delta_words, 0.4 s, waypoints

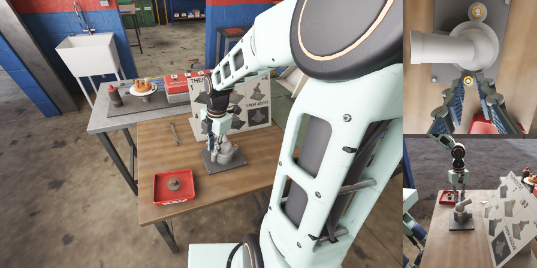R 50 502 419, 1 100 0, 63 -1 -78, 21. Base. Camera 1459, 0 71 71, 100 0 0

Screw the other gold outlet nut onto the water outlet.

R right 4 near 3 ccw 38 tipleft 1 close 21 B500500500
